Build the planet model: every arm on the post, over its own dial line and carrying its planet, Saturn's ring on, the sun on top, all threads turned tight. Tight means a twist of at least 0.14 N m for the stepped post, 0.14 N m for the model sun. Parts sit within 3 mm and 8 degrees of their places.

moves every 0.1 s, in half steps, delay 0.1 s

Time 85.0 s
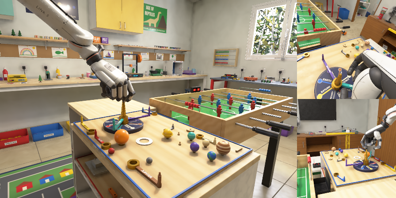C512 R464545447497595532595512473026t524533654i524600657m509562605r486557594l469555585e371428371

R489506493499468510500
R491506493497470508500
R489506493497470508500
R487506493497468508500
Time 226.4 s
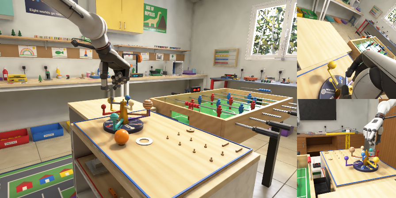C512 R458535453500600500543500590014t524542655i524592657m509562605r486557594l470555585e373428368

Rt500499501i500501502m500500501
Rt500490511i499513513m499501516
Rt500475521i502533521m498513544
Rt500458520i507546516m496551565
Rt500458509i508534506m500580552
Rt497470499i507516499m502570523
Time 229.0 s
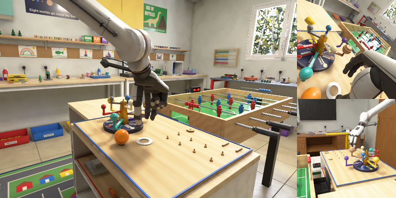C512 R497557413499600500542500591067t521521677i534609678m509610678r486557594l470555585e402439365

R498540504t500501500i500500499m500499500r499500500l501500500
R498516504i500501500r500500501l500500501
Rm500501501
Rm500501500
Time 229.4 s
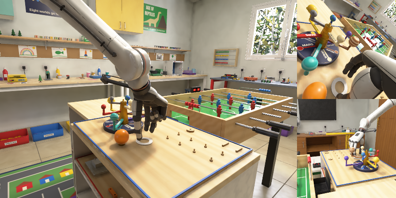C512 R497566413500600500542500591063t521524677i534608677m509608678r486557593l470555584e406442366

hold
hold
R502516502
R502532502
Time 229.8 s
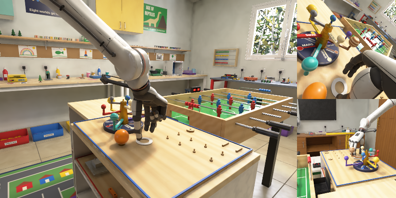C512 R497566413500600500542500591064t521523677i534609678m509609678r486557594l470555584e406442366

R502534502
R500524502
R500512502
hold
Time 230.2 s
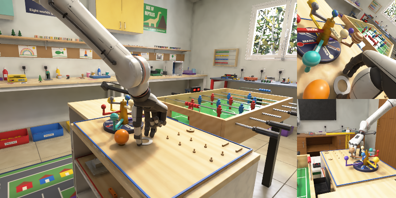C512 R497572413500600500542500591064t521523677i534609678m509609678r486557594l470555584e408444366

hold
Rt500504499i500498500m500497500
Rt500506499i500495500m500495500
Rt500506500m500495500
Ri500495500m500495500
Rt500503500i500496500m500495500
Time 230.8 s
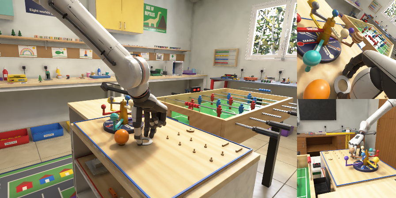C512 R497572413500600500542500591055t522528676i534604678m509605678r486557594l470555584e408444366

Rt500504500i500496500m500495500
Rt500505500i500496500m500495500
Ri500496500m500501500
R500506502t500505500i500495500m500501500
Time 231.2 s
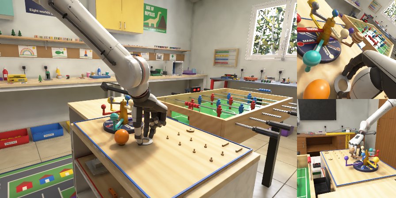C512 R497572413500600500542500591047t522531677i534600678m509600678r486557594l470555584e408444366

Rt500505500i500495500
Rt500506500i500495500
Rt500506500i500494500
Rt500506500i500499500
